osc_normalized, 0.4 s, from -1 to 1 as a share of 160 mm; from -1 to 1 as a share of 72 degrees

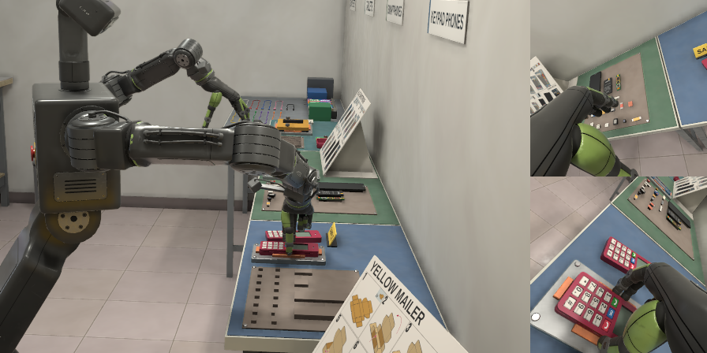R 511 -62 913, 0 1 -100, 34 94 1, 56, tips 15 10 124, 24 81 126, 6 81 125, -11 43 56, -22 42 51. L 448 305 1144, 0 0 -100, -100 0 0, 96, tips 15 12 123, 21 -106 124, 4 -106 125, -13 -107 122, -28 -104 102. Base. Camera -83 -1639 1505, 31 92 -24, 95 -31 3

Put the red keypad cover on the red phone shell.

[0.000, 0.000, 0.000, 0.000, 0.000, 0.000, -0.38, 0.000, -0.060, 0.000, 0.002, 0.047, 0.000, 0.000, 0.051, 0.004, 0.000, 0.000, 0.000, 0.000, 0.000, 0.000, 0.000, 0.000, 0.000, 0.000, 0.000, 0.000, -1.00, 0.000, 0.000, 0.000, 0.000, 0.000, 0.000, 0.000, 0.000, 0.000, 0.000, 0.000, 0.000, 0.000, 0.000, 0.000, 0.000, 0.000, 0.000]
